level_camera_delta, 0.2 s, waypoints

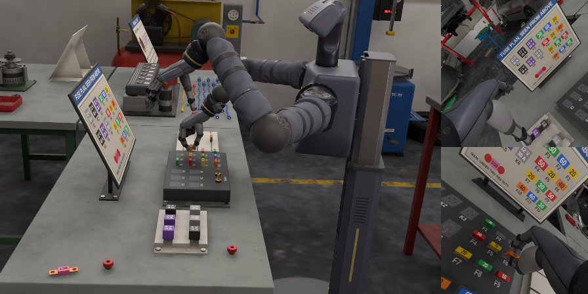R -75 669 1795, 0 100 1, -100 0 -5, 5, tips 15 37 124, 23 57 125, 6 56 125, -10 42 56, -22 42 51. L -113 407 1413, 0 100 0, 98 0 -17, 96, tips 15 12 123, 21 -106 124, 4 -106 125, -13 -107 122, -28 -104 102. Base. Camera 1554, 2 35 94, 100 -5 0

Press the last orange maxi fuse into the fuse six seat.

R500509500500501500495t501510496i499495498m500496498r500500500l501500500 L500500500
